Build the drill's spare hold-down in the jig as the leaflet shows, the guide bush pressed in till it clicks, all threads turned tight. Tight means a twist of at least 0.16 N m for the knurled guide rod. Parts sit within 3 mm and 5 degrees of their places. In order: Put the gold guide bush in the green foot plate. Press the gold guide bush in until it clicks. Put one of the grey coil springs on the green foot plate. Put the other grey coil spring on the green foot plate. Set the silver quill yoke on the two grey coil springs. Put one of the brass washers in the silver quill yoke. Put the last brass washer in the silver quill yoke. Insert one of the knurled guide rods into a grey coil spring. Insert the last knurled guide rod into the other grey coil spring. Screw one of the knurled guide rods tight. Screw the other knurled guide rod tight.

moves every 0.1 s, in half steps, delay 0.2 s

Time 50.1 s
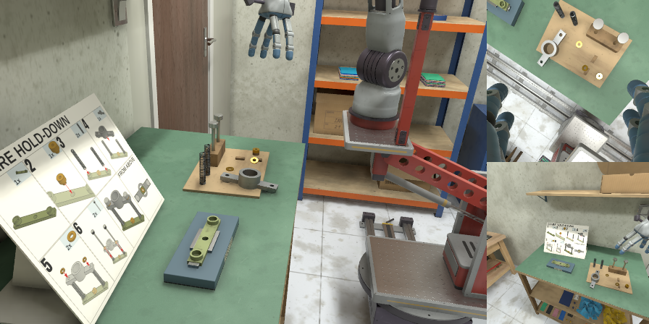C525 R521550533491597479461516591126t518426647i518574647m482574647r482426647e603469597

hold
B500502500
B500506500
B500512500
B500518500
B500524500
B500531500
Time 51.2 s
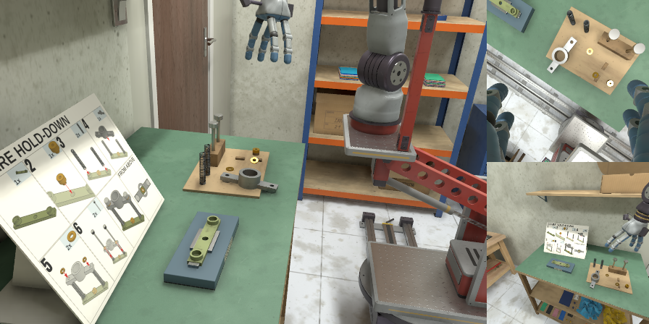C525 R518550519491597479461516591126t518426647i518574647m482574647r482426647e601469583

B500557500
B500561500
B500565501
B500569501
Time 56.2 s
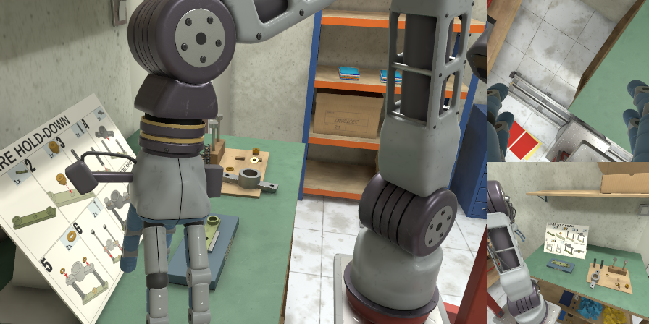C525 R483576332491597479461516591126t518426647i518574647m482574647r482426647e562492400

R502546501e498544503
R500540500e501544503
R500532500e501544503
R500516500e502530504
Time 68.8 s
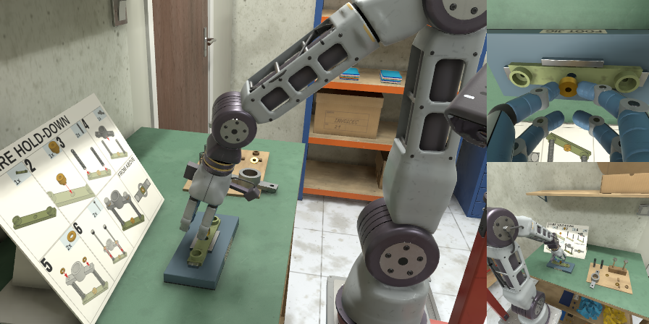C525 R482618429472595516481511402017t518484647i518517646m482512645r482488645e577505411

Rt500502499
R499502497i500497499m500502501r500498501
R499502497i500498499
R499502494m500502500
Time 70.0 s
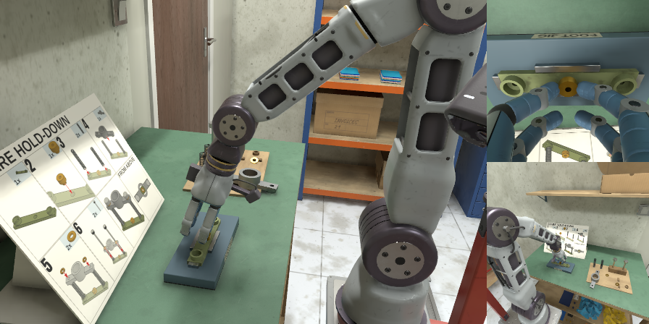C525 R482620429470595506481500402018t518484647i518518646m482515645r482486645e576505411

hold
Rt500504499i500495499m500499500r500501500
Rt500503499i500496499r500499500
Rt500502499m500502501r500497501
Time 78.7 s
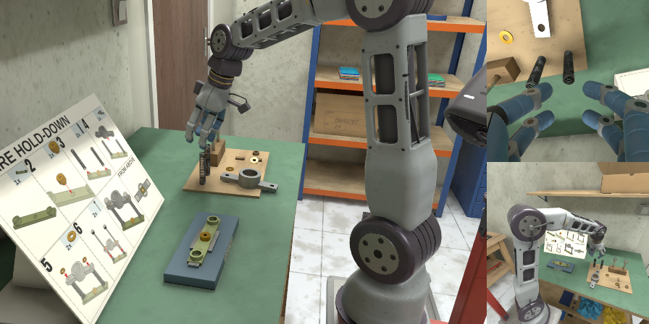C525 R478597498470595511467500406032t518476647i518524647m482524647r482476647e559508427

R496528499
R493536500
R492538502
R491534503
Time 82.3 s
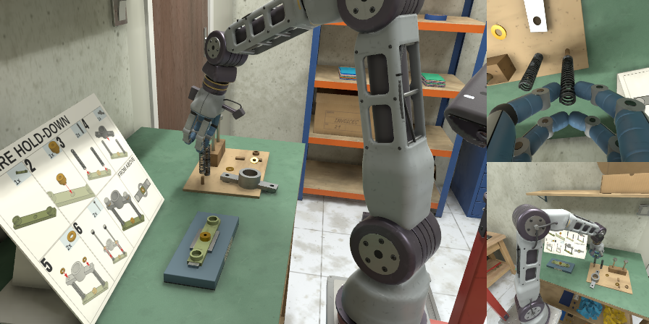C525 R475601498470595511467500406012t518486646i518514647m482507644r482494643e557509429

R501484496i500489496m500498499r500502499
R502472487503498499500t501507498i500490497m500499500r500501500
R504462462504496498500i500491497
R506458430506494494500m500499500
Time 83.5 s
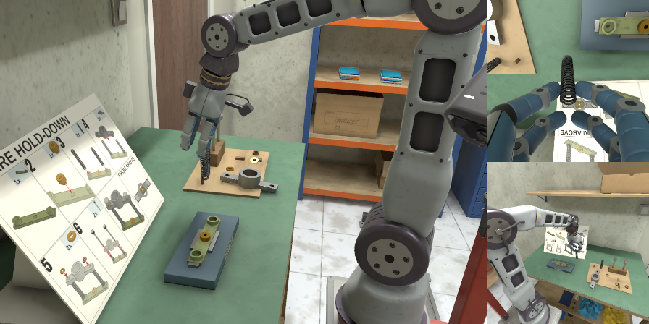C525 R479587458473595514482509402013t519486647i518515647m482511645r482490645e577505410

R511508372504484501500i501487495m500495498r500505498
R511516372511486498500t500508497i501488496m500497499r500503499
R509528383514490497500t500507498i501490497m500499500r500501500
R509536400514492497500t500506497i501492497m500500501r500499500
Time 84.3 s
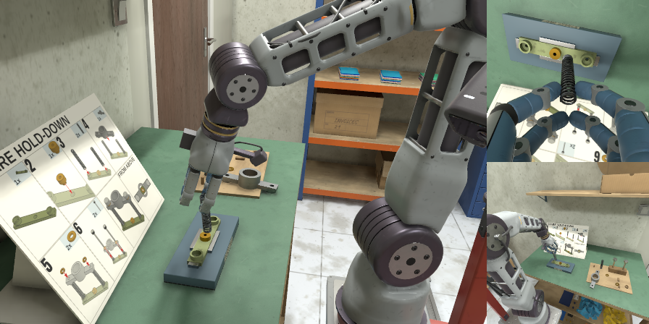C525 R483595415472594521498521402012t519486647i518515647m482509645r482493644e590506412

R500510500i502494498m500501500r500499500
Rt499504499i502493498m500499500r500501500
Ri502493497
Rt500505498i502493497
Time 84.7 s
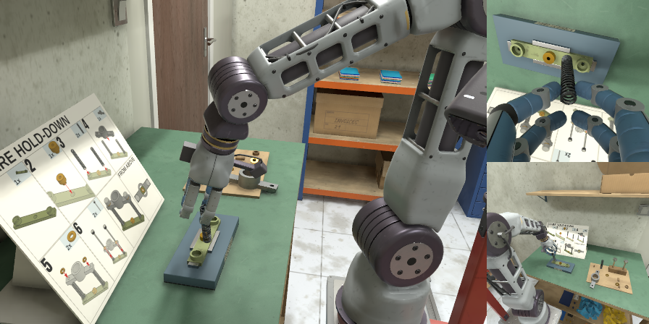C525 R483599414472594521498521402013t519486647i518515647m482511645r482491645e588506412

Ri502494498
Rt500504498i502495498m500501500r500499500
Rt500503499i501496499m500502501r500498501
Ri501496499
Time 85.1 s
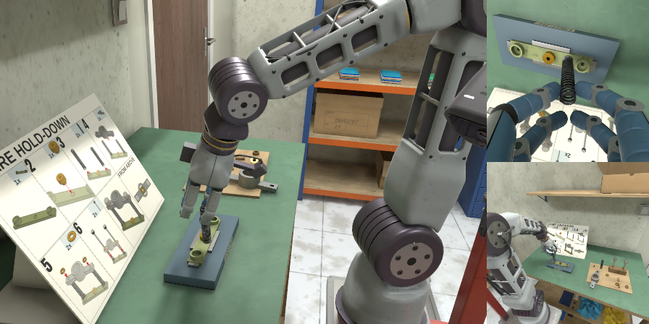C525 R483599414472594521498521402013t518486647i518515647m482510645r482492645e588506412

Rt500504499i501494498m500500499r500501500
R498500499i501494498r500501500
R495502497i501495498m500500499r500500499
R491504492t500503499i501495498m500501501r500499500
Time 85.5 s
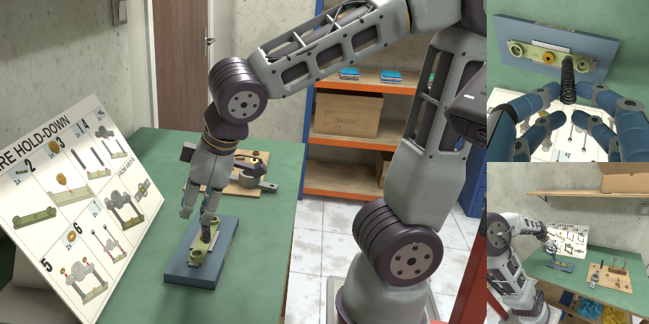C525 R483599414472594521498521402013t518486647i518515647m482511645r482491646e588506412

R484508484i501496498m500502501r500498500
R480510479i501494498m500500501r500500501
R482510481t500504498i501494498m500499500r500501500
R487508487t500505498i501492498m500498499r500502499
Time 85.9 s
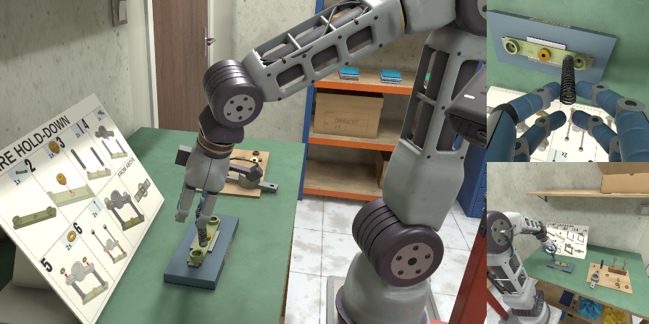C525 R481600412473594521498521402013t518486647i518515647m482512645r482490645e585506412

R493506493t500504498i502493498
R498504496i502494498
R499504497i502493498
R499504497t500506498i502491497m500498500r500502500
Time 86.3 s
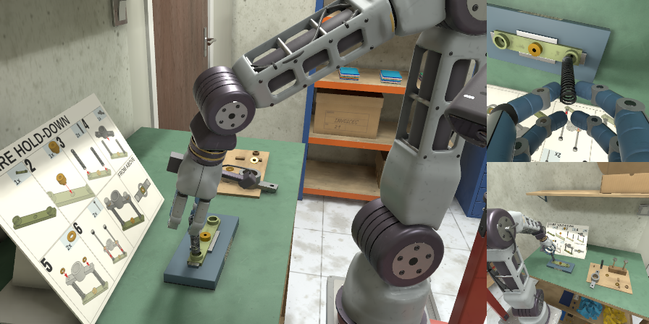C525 R479602409472594521498521402013t518486647i518515647m482510645r482492644e581505412

R501502496t500507498i502489496m500496499r500504499
R499502494t500508497i502489495m500496498
R499502494t500507497i502490496m500498499r500502499
R499502494t500505498i502492497m500501500r500499500
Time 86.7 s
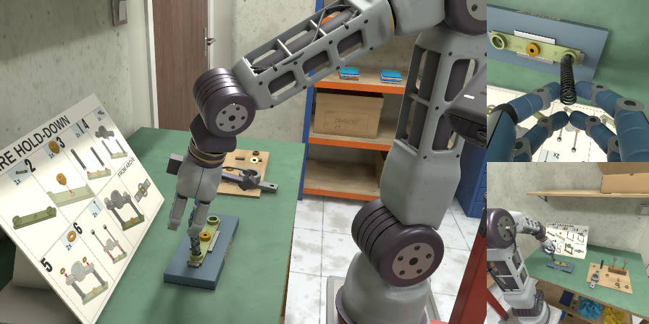C525 R479602409472594521498521402012t518486647i518515647m482508644r482494644e581505412

R499502497497498501500t500504499i502493498m500502501r500498501
R501504503493498500500i502493498
R503502514484500502500t500505498i502492497
R503502524474502502500i502493498
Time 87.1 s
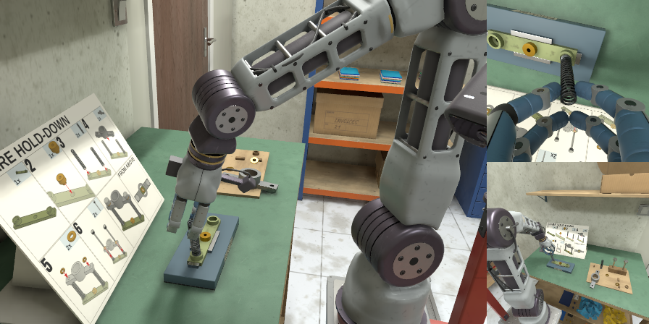C525 R478603408472594520499520402013t518486647i518515647m482509644r482493645e580505412

R503502528471500504500t500504498i502494498m500501500r500499500
R502504526473500504500t500503499i502495499m500502501r500498501
Ri502495498
R501502506494500501500t500504499i502493498m500499500r500500499
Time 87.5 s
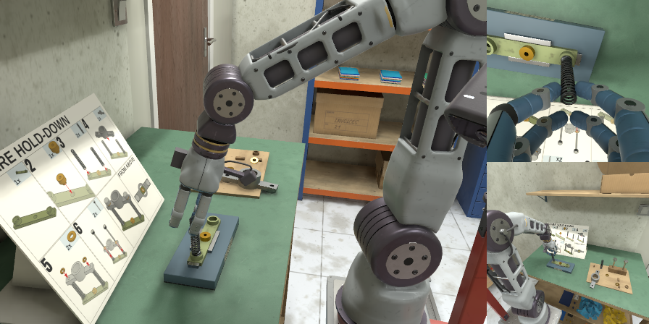C525 R479604412470595504499503400013t518486647i518515647m482510645r482492645e583505411

Ri502493497m500499499r500501499
Ri502494498m500500499r500500499
Ri502495498m500501500
Ri502495499r500499501
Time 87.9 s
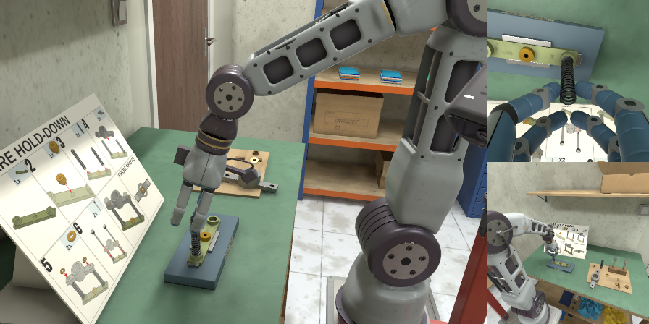C525 R479604413470595499499499400013t518486647i518515647m482510645r482492645e584506411

Rt500505498i502493498m500499500r500501500
Ri502492497r500502500
Ri502493497
Rt500502499i501496499r500500499
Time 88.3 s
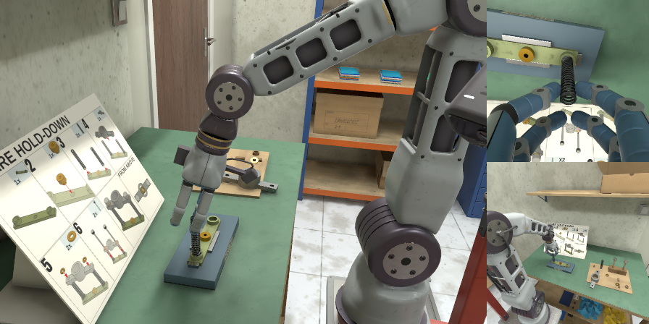C525 R479604413470595499499499400013t518486647i518515647m482510645r482491645e584506411

Rt500500501i500501500m500501500r500499500
Rt500499500m500502500r500498500
Ri500501500r500497501
Rt500499499i500501500m500502500
Rt500499500i500502500m500502501r500497501
Rt500495500i500505500m500506501r500494501
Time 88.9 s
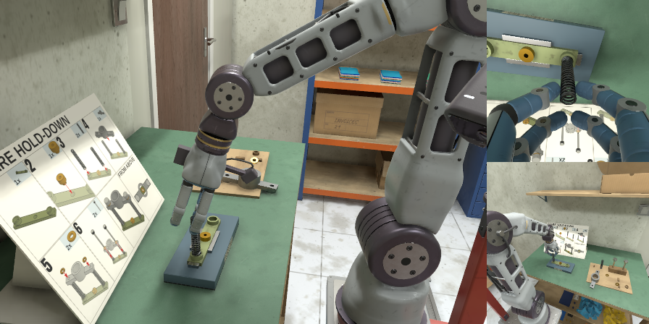C525 R479604413470595499499499400016t518485647i518516647m482511645r482491645e584506411

Rt500492500i500507500m500510501r500489501
Rm500510501r500489501
Rr500492501
Rm500504501
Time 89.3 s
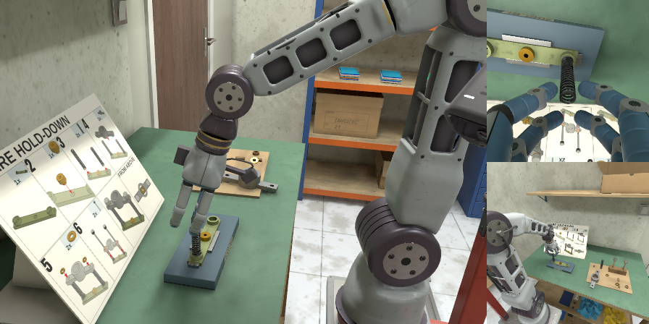C525 R479604413470595499499499400024t518480647i518520647m482516646r482485646e584506411

Ri500501499r500498500
R500496500r500498500
R503488499
R507478500
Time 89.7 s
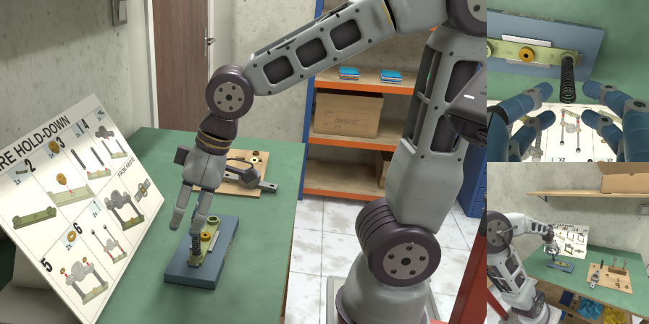C525 R479604413470595499499499400032t518476647i518524647m482523647r482477647e584506411

R512466501
R512462501
R510470499
R504482501
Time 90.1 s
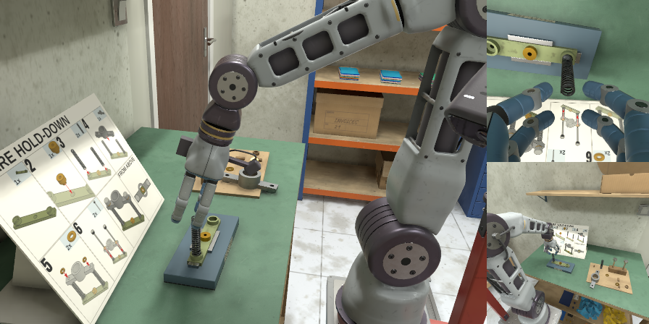C525 R481599413470595499499499400032t518476647i518524646m482523647r482476647e587506410

hold
hold
hold
hold
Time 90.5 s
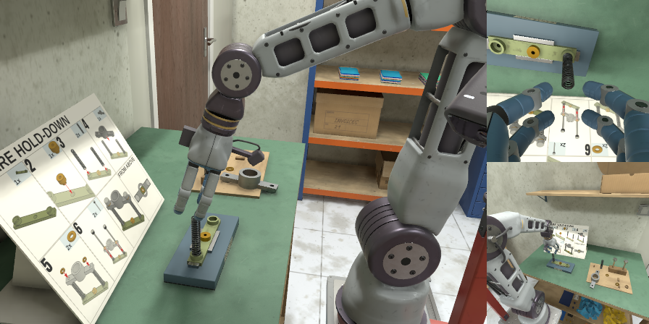C525 R482595413470595499499499400032t518476647i518524646m482523647r482476647e590506410

hold
R502498511500502500500
R501494527500506500500
R499488555500510500500
R500484579501514498500
R502482605504522498500
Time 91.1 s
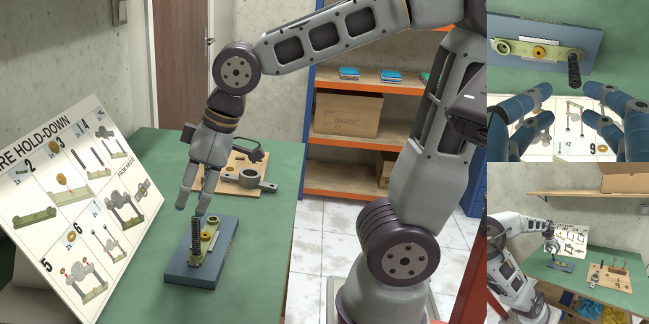C525 R482595417470595500496499400032t518476647i518524646m482523647r482476647e590506410

R501480621506528499500
R501480631506532499500
R501482635506534499500
R502486636504536498500
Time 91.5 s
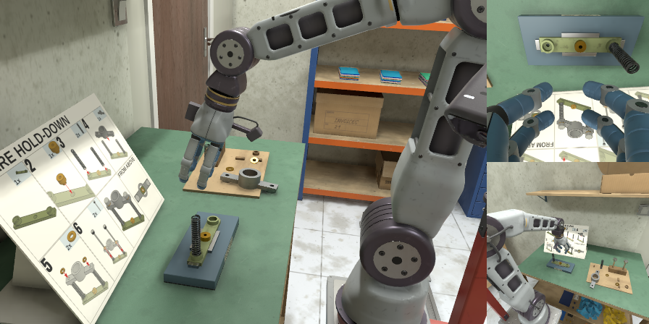C525 R482591438471595506481500402032t518476647i518524646m482523647r482476647e588506407

R502488636503538499500
R502490636503538499500
R499494637502538501500
R499500637501536503500
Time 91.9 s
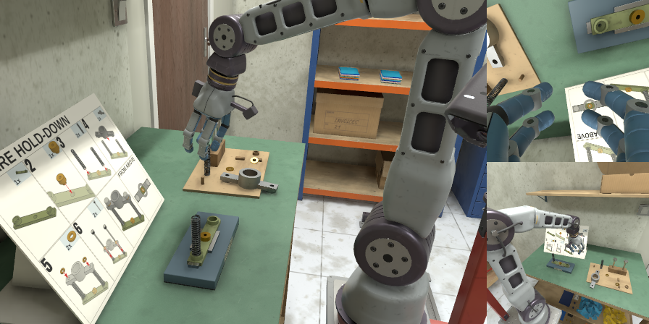C525 R482588466474596514457502410032t518476647i518524646m482523647r482476647e578505409

R499506637501534506500
R497516633502530504500
R496526625502528504500
R492536594503520502500
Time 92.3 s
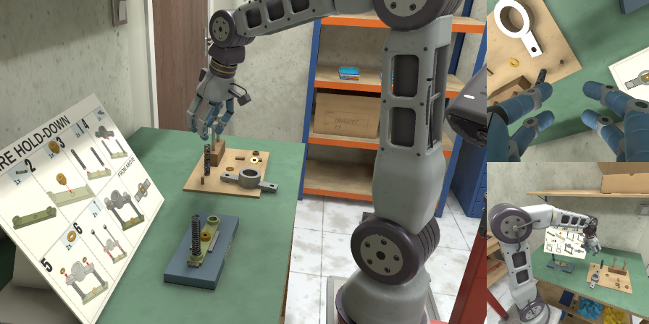C525 R483588493476595519437500422032t518476647i518524646m482523647r482476647e567506418

R492538562503514502500
R492532530
R493522514
hold
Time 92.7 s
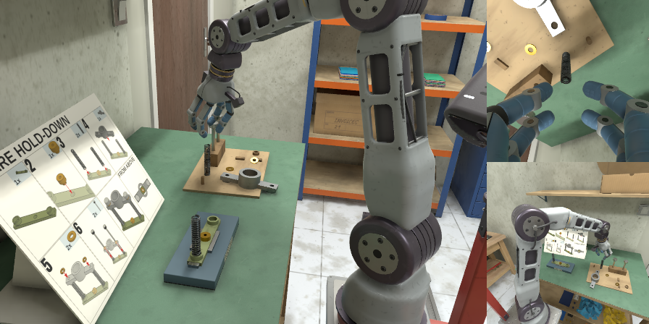C525 R481595510478595523428499431032t518476647i518524646m482523647r482476647e558508429

hold
hold
hold
hold
R500508500
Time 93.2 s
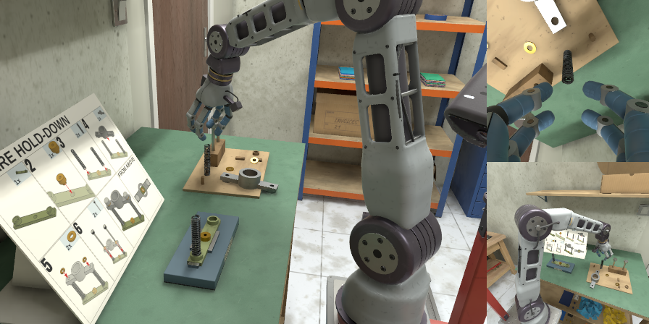C525 R481597511477595523427500431032t518476647i518524646m482523647r482476647e556509431

R499516502
R497528505
R494536506
R493538507
R494532506
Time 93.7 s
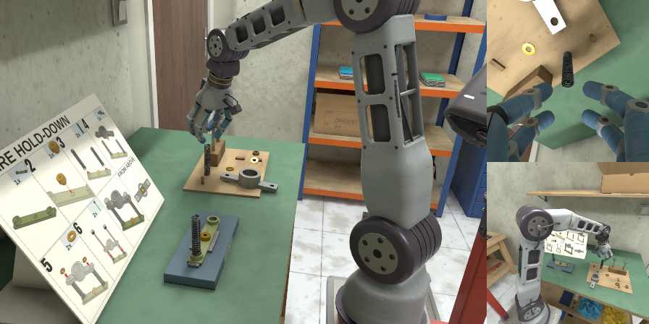C525 R480600512477595523427500431032t518476647i518524646m482523647r482476647e555509432

R494528506
R494524506
R497518505
R498510503
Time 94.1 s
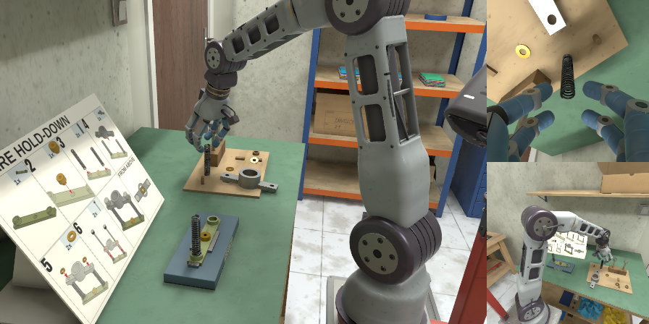C525 R479607513478595523427500431032t518476647i518524646m482523647r482476647e553510435

R499504502
hold
hold
Rt500504500i500497500m500496500r500504500
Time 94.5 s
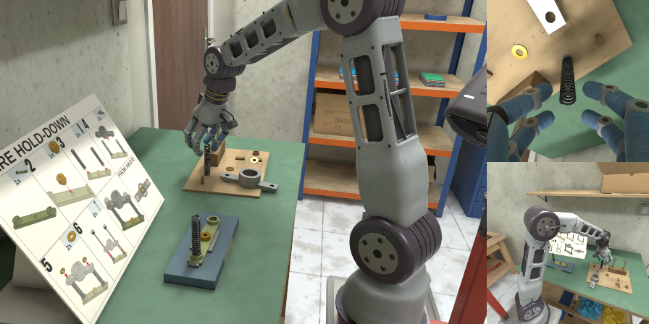C525 R478609514477595523427500431032t518476647i518524646m482523647r482476647e551511436

Rt500508500i500493500m500495500r500507500
Rt500506500i500490500m500495500r500510500
Rt500506500i500495500m500494500r500505500
Rt500504500i500495500m500495500r500505500
Rt500501500i500499500m500498500r500501500
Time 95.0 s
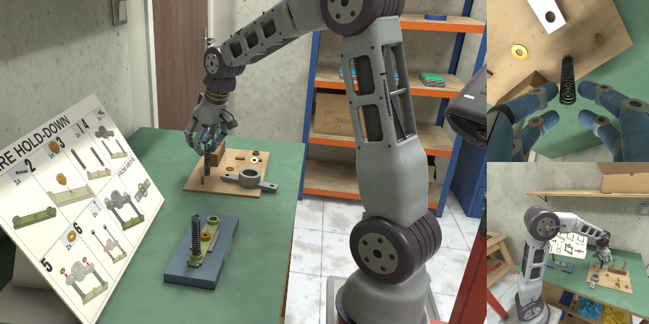C525 R478609514477595523427500431018t518483647i518517647m482519647r482483647e551511436

Rt500504498i500493498m500494498r500507498
Rt500507497i500489496m500490496r500511496
Rt500510496i500486495m500488495r500513495
hold
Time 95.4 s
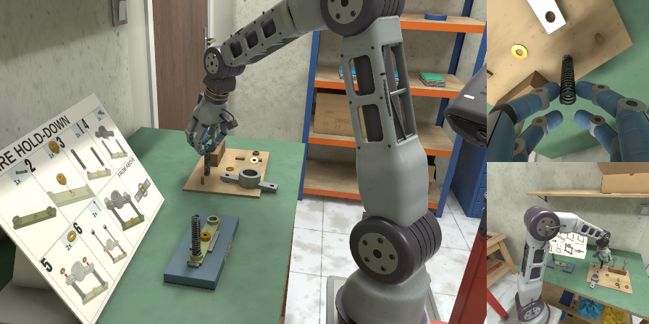C525 R478609514477595523427500431013t518486646i518515646m482511645r482490645e551511436

R500496500t500510496i500487495m500494498r500506498
R500490500
R500478500
R500466500t500509497m500495498r500505498
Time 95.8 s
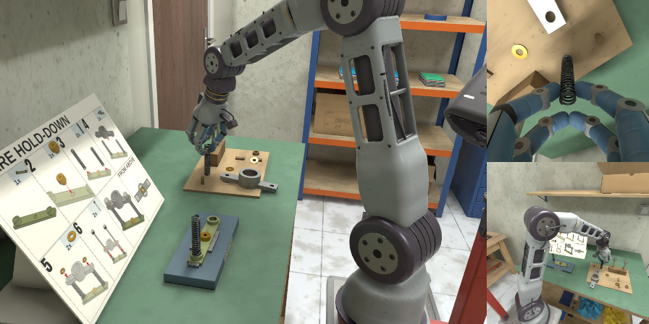C525 R478608514477595524427500431012t518486646i518514646m482507644r482495644e552511436

R500462500
R500470500t500508497i500489496m500497498r500503498
R500482500t500507497i500490497m500498499r500502499
Rt500506498i500492498m500499500r500501500
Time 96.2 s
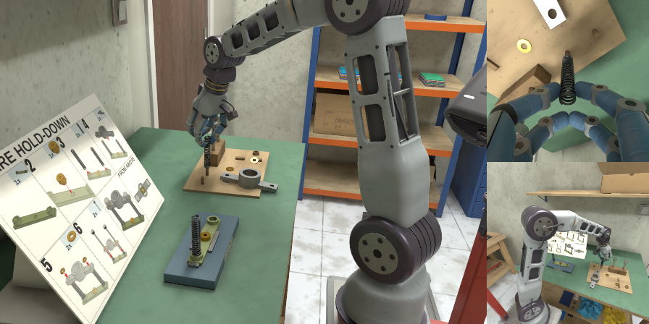C525 R478602514477595524427500431012t518486647i518514646m482507644r482495644e553510435

Ri500492497m500499500
Rm500499500r500501500
Rt500505498i500492497m500501500r500499500
Rt500504498i500494498m500502500r500498500
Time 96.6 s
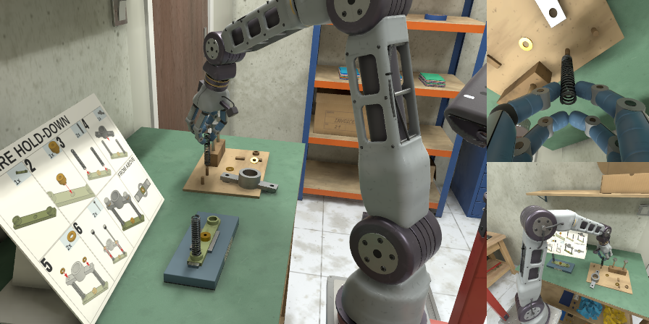C525 R478601514477595523427500431012t518486647i518515647m482508644r482494644e553510434

Rt500503499i500495499m500503501r500498501
Rt500504499m500502501
Rt500507498i500491497m500497499r500503499
hold
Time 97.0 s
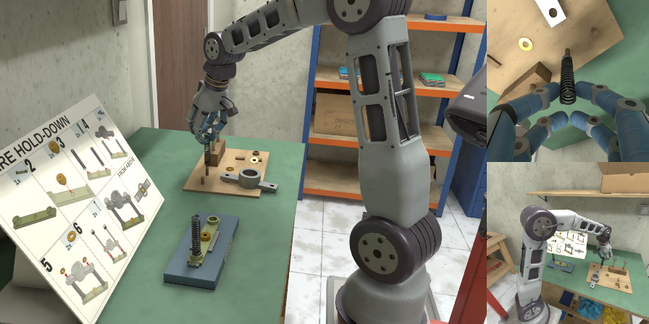C525 R478601514477595523427500431013t518486647i518515647m482510645r482492645e553510434

R500494500t500505498i500492497m500498499r500502499
R501488498t500504498i500494497m500502500r500498500
R501476491500498500500t500503499i500495498m500503501r500497501
R503466478497496501500t500502499i500496498m500503501r500497501
R507458447497492501500t500505498i500493498m500499500r500501500
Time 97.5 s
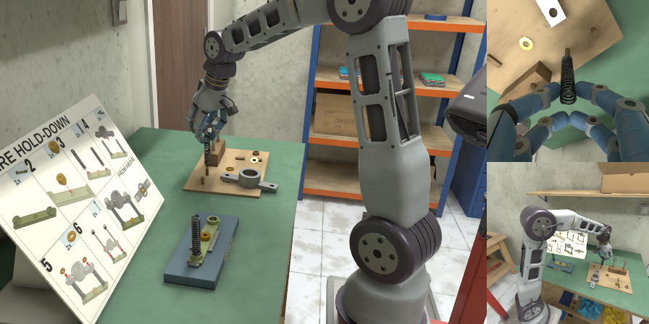C525 R479600514477595523427500431013t518486647i518515647m482509644r482493644e554510434

R513454417498488499500t500506498i500491497m500497499r500503499
R516460393499484497500t500507497i500490496m500495498r500505498
R517470381499480494500
R519480375501478496500i500491497m500498500r500502500
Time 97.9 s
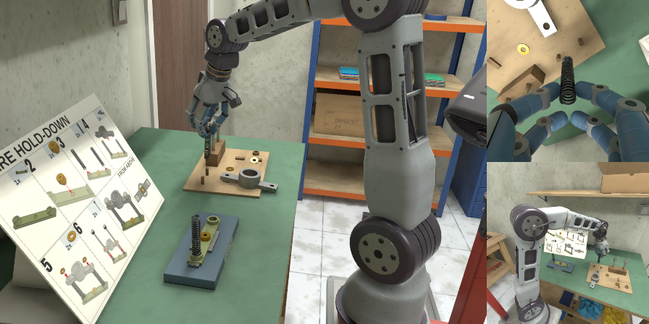C525 R480592504476595521431499428013t518486647i518515647m482510645r482493645e559508427

R517486374499478497500t500506498m500499500r500501500
R520494374497478501500
R519502375492476502500
R520510376481476507500t500505498i500493497m500500499r500500499
